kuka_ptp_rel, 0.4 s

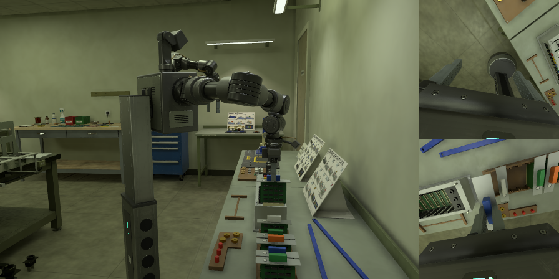R joints 76 96 -90 126 -78 -7 -22, 266 -543 269, 0 0 -100, -63 -78 0, 13. L joints 132 40 -131 100 -73 29 144, 521 361 478, 0 0 -100, 0 -100 0, 110. Torso joints 921. Base. Camera -549 -1491 605, 48 86 -15, 87 -49 -2

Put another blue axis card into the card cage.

R: PTP_REL {A1 2.06, A2 -15.78, A3 1.29, A4 2.87, A5 -5.27, A6 -0.98, A7 18.91}
R: GRIP(0.1)
L: PTP_REL {A1 0.01, A2 -0.03, A3 -0.02, A4 -0.10, A5 -0.02, A6 0.06, A7 -0.08}
